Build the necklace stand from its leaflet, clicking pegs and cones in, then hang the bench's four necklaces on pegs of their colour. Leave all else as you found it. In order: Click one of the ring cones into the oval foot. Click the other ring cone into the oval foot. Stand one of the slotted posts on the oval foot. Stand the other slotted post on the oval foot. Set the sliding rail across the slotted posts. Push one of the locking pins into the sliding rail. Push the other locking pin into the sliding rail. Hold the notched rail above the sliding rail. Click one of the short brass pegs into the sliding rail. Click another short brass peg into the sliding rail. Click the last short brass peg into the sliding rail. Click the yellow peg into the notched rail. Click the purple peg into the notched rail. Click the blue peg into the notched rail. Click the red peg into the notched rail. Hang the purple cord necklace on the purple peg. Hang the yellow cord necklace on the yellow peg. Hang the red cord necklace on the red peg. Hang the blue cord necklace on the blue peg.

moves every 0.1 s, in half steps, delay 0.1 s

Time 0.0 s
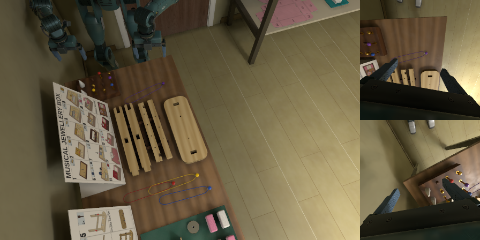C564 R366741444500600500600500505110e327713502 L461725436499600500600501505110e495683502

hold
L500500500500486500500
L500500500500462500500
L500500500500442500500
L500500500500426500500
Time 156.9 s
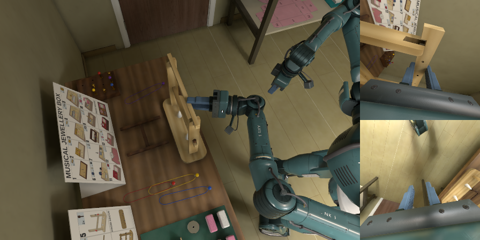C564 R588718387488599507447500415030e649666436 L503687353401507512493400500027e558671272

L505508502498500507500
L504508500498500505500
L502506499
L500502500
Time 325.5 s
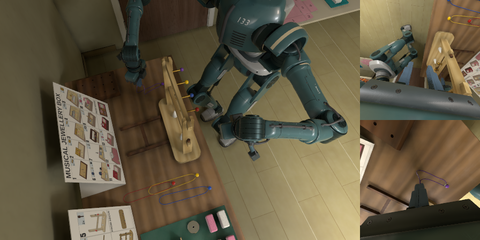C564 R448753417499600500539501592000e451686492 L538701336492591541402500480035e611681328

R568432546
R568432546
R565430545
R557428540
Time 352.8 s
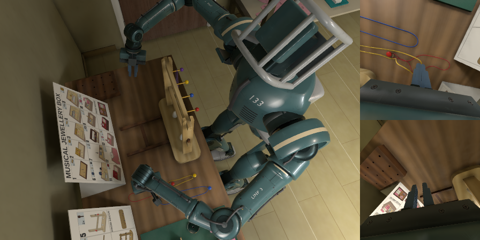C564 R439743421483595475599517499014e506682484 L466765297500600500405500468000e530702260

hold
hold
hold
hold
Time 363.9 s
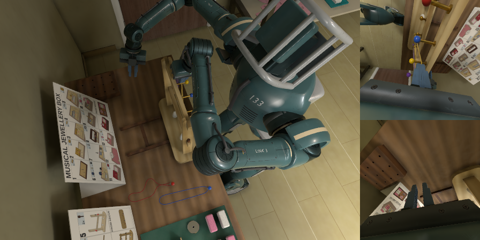C564 R439743421483595475599517499014e506682484 L498692379476595519407483467000e518647293

hold
hold
hold
hold
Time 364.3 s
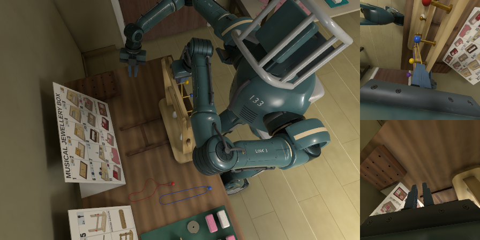C564 R439743421483595475599517499014e506682484 L498692379476595519407483467000e518647293

hold
hold
hold
hold
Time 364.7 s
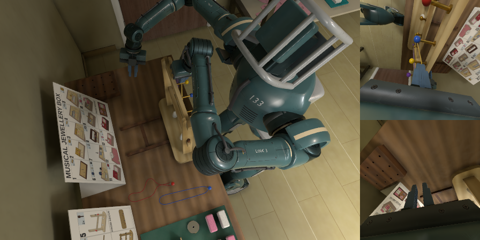C564 R439743421483595475599517499014e506682484 L498692379476595519407483467000e518647293

hold
hold
hold
hold
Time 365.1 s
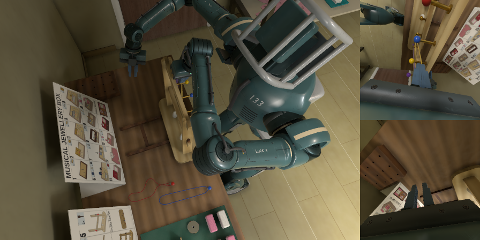C564 R439743421483595475599517499014e506682484 L498692379476595519407483467000e518647293

hold
hold
hold
hold
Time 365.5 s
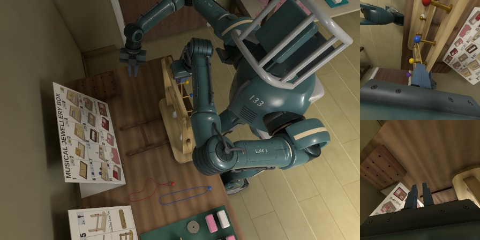C564 R439743421483595475599517499014e506682484 L498692379476595519407483467000e518647293

hold
hold
hold
hold
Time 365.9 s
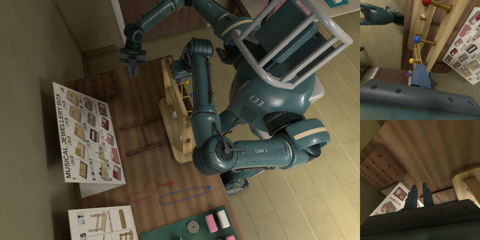C564 R439743421483595475599517499014e506682484 L498692379476595519407483467000e518647293

hold
hold
hold
hold
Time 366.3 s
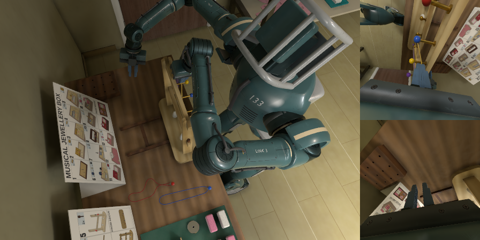C564 R439743421483595475599517499014e506682484 L498692379476595519407483467000e518647293

hold
L500500500500500500514
hold
hold
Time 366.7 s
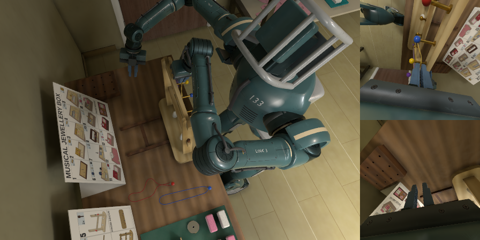C564 R439743421483595475599517499014e506682484 L498692379476595519407483467013e518647293

hold
hold
hold
hold
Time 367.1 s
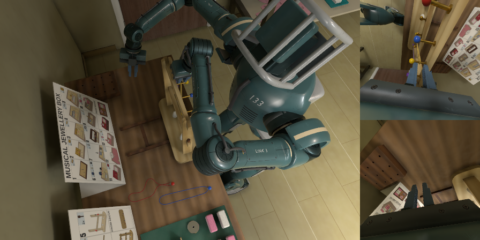C564 R439743421483595475599517499014e506682484 L498692379476595519407483467014e518647293

hold
hold
hold
hold
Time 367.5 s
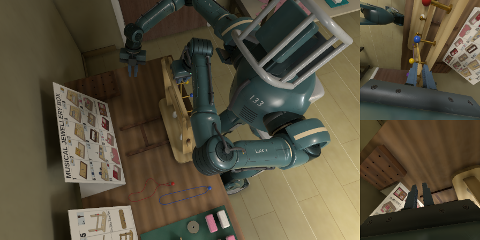C564 R439743421483595475599517499014e506682484 L498692379476595519407483467014e518647293

hold
hold
hold
hold
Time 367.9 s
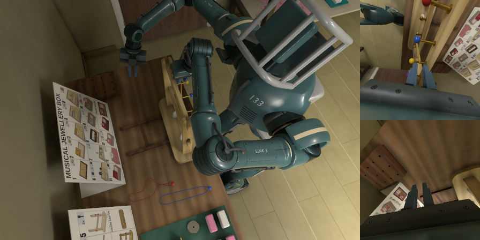C564 R439743421483595475599517499014e506682484 L498692379476595519407483467014e518647293

hold
hold
hold
hold
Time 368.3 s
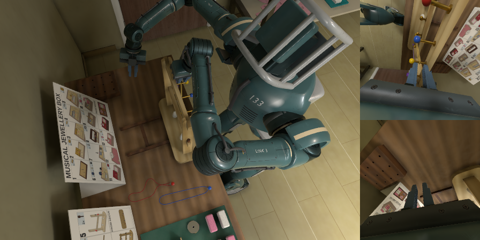C564 R439743421483595475599517499014e506682484 L498692379476595519407483467014e518647293

hold
L504476499
L502454493500498500500
L479456469503488501500
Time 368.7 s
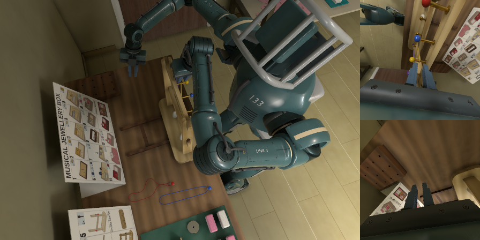C564 R439743421483595475599517499014e506682484 L498688378476595519407483467014e518646293

L455474445503476501500e517492461
L438492426502470499500e516500453
R500500500 L435508418501466497500e511512451
L440534418500466494500e504526455
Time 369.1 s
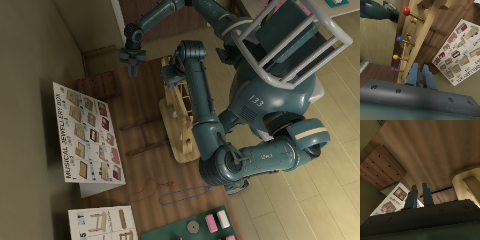C564 R439743421483595474599517499014e506682484 L488684366473595516415484450014e521644287

L446556423499468487500e500532463
L454570428498470484500
L460576432496470484500
L465580432496470484500
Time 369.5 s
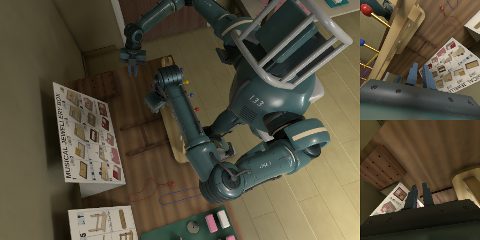C564 R439743421483595475599517499014e506682484 L477696349479597509428491431014e522651278

L465580432498468484500
L465578434500468485500
L463576433500466485500e498536484
L462574431499464487500e497534488
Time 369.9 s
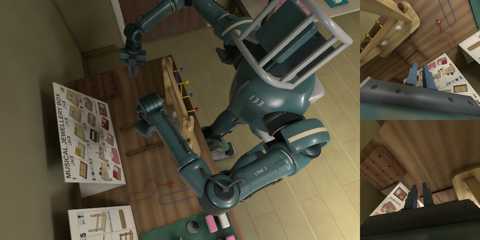C564 R439743421483595475599517499014e506682484 L469714335490599505446498416014e520661273

L460574432500464489500e496536491
L458572431500462489500
L455568430501460491500
L455568430500458494500
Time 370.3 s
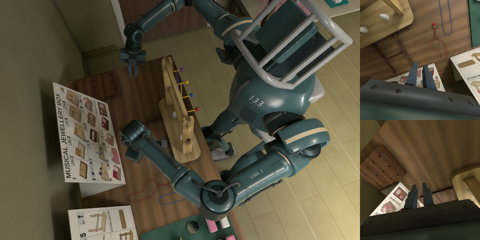C564 R439743421483595475599517499014e506682484 L459731318499600503475503403014e519671271

L452566429499456496500
L452564429499456496500
L452564429497454499500
L458564431496452501500
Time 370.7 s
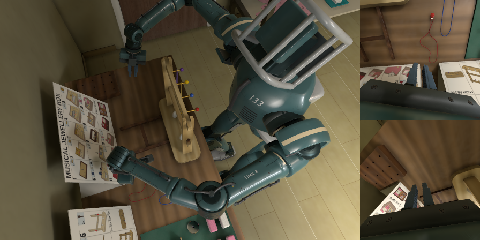C564 R439743421483595475599517499014e506682484 L449744304501600502505502400014e518678272

L464562437496456501500
L476554462496472501500
L490546485498488501500e496520517
L497526497
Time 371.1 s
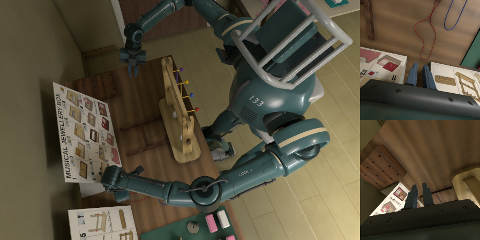C564 R439743421483595475599517499014e506682484 L443757294501600500531500405014e515687278

hold
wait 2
L500500500
hold
L503512501
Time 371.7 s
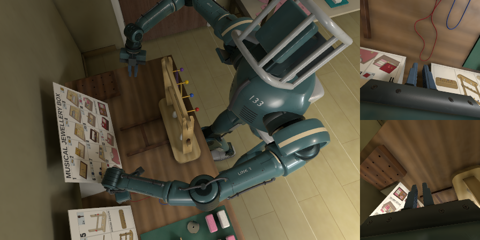C564 R439743421483595475599517499014e506682484 L443759293500600500532500405014e515688279

L510534504
L515550505498500501500
L515554505
L510546504
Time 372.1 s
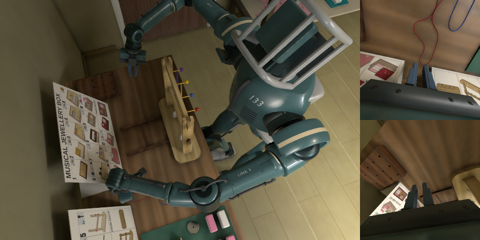C564 R439743421483595475599517499014e506682484 L445765294500600500532500405014e516691278

L507540502
L503534501
L500532500
L500524500
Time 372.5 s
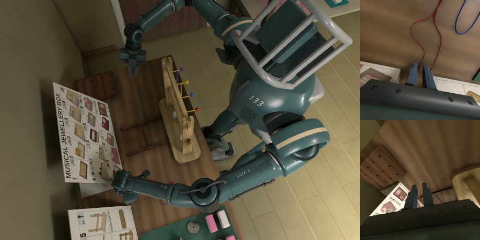C564 R439743421483595475599517499014e506682484 L446775294500600500532500405014e516696279

hold
hold
hold
L500508500500500500486
hold
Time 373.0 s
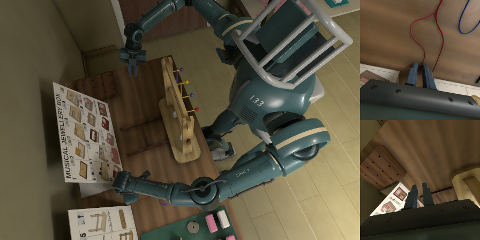C564 R439743421483595475599517499014e506682484 L446777294500600500532500405014e516698280

hold
hold
hold
hold
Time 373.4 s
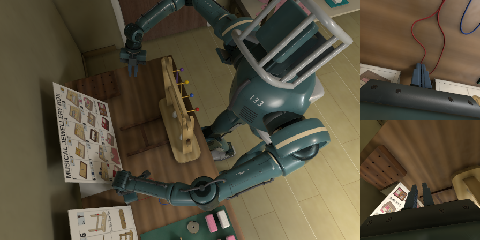C564 R439743421483595475599517499014e506682484 L446777295499600500532501405000e516698280

L507488497
L514466499e509468468
L530444505e515450451
L548438513
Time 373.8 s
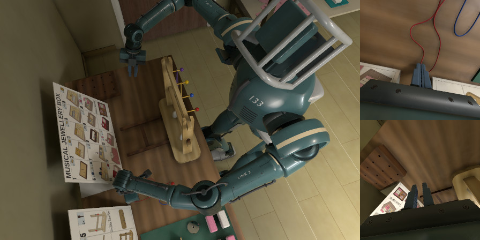C564 R439743421483595474599517499014e506682484 L450770295500600500532500405000e518692273

L560432515
L566426515
L569424516
L569424516e540452454
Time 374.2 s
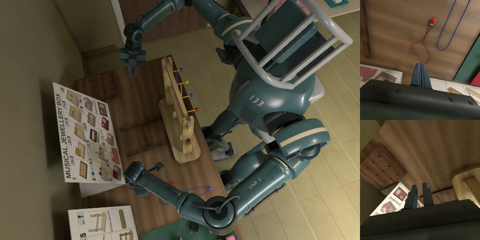C564 R439743421483595474599517499014e506682484 L462757298499600499532500405000e524683263

L567424517e540450460
L568424518e537452468
L569424518502500499500e539458469
L567422517e537460475
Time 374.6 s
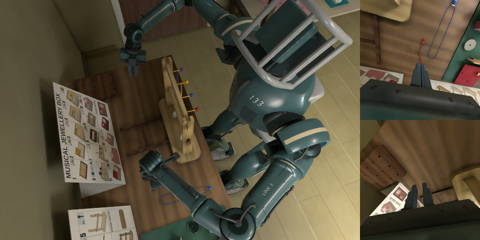C564 R439743421483595475599517499014e506682484 L477741302499600499532500405000e532673254

L555422515e530460484
L541420512
L524418506
L507414502
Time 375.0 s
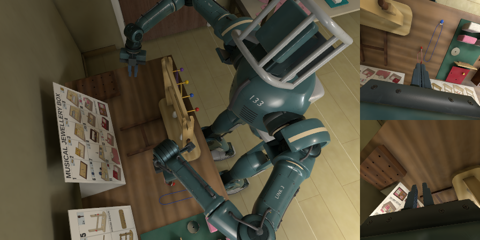C564 R439743421483595475599517499014e506682484 L487723304499600500532500405000e540664250

L500416500
L500420500
L500432500
L500448500e504472509
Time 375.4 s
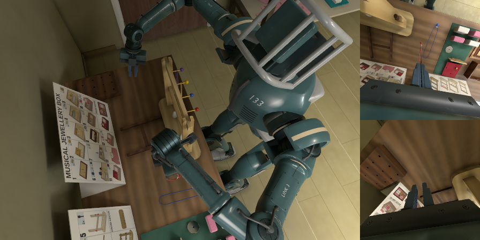C564 R439743421483595475599517499014e506682484 L488706304499600500532500405000e541658251

L500472500
L500490500
hold
hold
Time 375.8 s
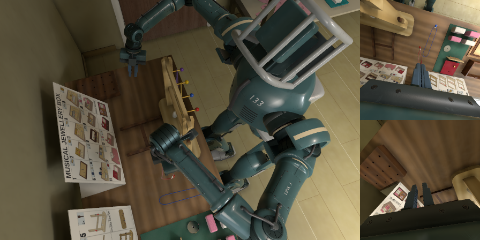C564 R439743421483595475599517499014e506682484 L488700304499600500532500405000e542654252

hold
hold
hold
hold
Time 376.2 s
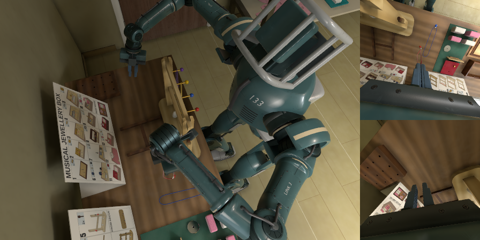C564 R439743421483595475599517499014e506682484 L488700304499600500532500405000e542654252

hold
hold
hold
hold
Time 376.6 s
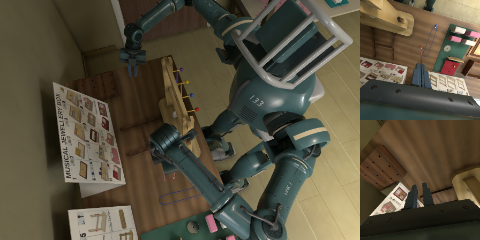C564 R439743421483595475599517499014e506682484 L488700304499600500532500405000e542654252

hold
hold
hold
hold
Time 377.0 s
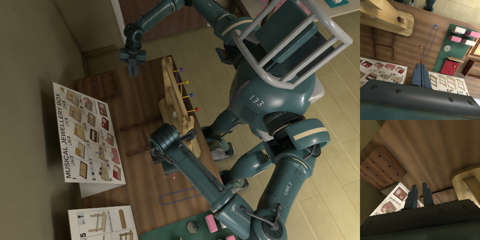C564 R439743421483595475599517499014e506682484 L488700304499600500532500405000e542654252

hold
L501496502500502500500
L501490504500506500500
L506482504499512503500
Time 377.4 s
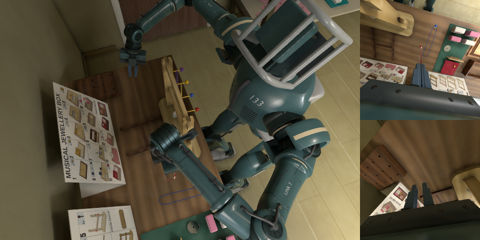C564 R439743421483595475599517499014e506682484 L488700304499600500531500405000e542654252

L510476504500516504500
L517470506500520504500
L522468506500526504500
L530464510498532507500
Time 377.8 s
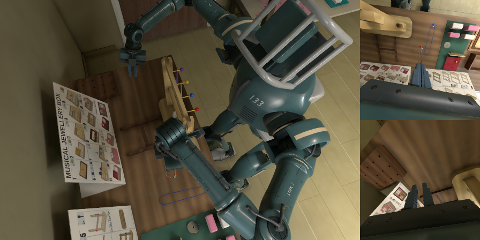C564 R439743421483595475599517499014e506682484 L491694305496600500517500402000e543652252

L537462513499536509500
L545462521499540509500
L550464528499544509500
L554470534497548510500e521486494
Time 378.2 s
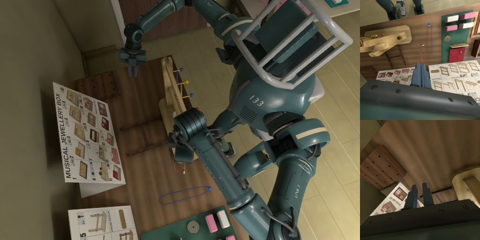C564 R439743421483595475599517499014e506682484 L499686309490599501489500401000e548650250

L559478541497550510500e518486497
L559488550500552511500e509490501
L555496558500552511500
L546504568499550509500
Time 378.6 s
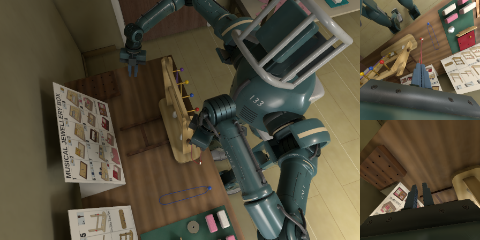C564 R439743421483595475599517499014e506682484 L513682320482598506448496415000e551647249

L538510575497550510500
L528516577499548509500
L521518575499546509500
L511518571499540509500
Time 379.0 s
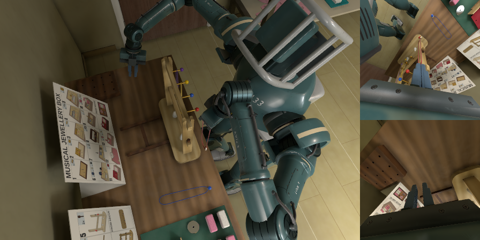C564 R439743421483595475599517499014e506682484 L520685334478597511424490436000e545645254

L505518567501534508500e462492539
L499516556500530506500
L495514547500526504500
L491510538500520504500
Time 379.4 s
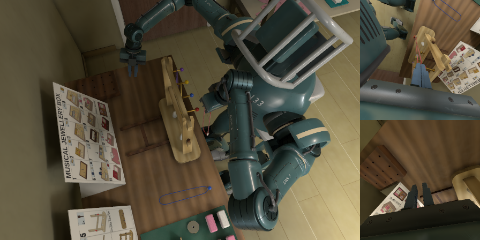C564 R439743421483595475599517499014e506682484 L521688348476596516411485457000e536644263

L492508529501514504500
L494506517501508502500
L496504510501506502500
hold
